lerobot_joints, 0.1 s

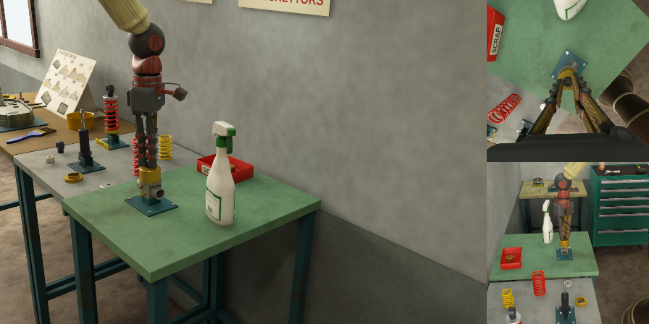R joints 1 35 23 85 0 36 -130, 658 -8 127, 1 0 -100, -78 -62 -1, 19. Torso joints 267. Camera 139 -963 539, 61 71 -36, 77 -64 5
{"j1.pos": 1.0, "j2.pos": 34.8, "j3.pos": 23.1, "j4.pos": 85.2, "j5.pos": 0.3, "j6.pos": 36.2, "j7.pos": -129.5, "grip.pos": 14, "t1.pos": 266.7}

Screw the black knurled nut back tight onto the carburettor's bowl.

{"j1.pos": 0.9, "j2.pos": 34.6, "j3.pos": 23.4, "j4.pos": 85.1, "j5.pos": -0.1, "j6.pos": 36.3, "j7.pos": -101.1, "grip.pos": 7, "t1.pos": 266.7}
